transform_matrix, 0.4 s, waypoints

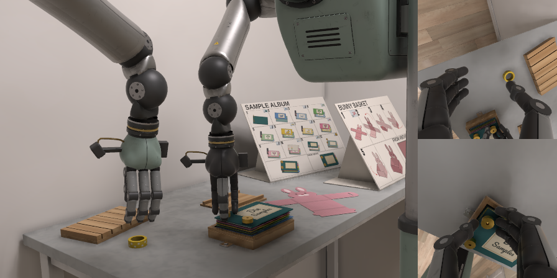R 347 34 65, -1 0 -100, 59 -81 0, 31, tips 0 -25 145, 23 22 146, 0 23 147, -23 22 146. L 398 255 127, 22 2 -98, 88 -44 19, 69, tips 0 44 145, 23 -43 147, 0 -43 147, -23 -43 147. Base. Camera -289 830 376, 64 -76 -14, -77 -64 -4
right matrix: 0.810 0.586 -0.006 0.347 0.586 -0.810 -0.004 0.034 -0.007 0.000 -1.000 0.065; gripper: 0.031; thumb: 0.000 -0.025 0.145; index: 0.023 0.022 0.146; middle: 0.000 0.023 0.147; ring: -0.023 0.022 0.146
left matrix: 0.427 0.877 0.221 0.398 0.897 -0.441 0.017 0.255 0.112 0.191 -0.975 0.127; gripper: 0.069; thumb: 0.000 0.044 0.145; index: 0.023 -0.043 0.147; middle: 0.000 -0.043 0.147; ring: -0.023 -0.043 0.147
base: 0.000 0.000 0.000

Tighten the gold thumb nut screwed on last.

right matrix: 0.835 0.550 0.018 0.347 0.550 -0.834 -0.043 0.033 -0.009 0.045 -0.999 0.064; gripper: 0.021; thumb: 0.000 -0.019 0.144; index: 0.023 0.018 0.146; middle: 0.000 0.018 0.147; ring: -0.023 0.018 0.146
left gripper: 0.070
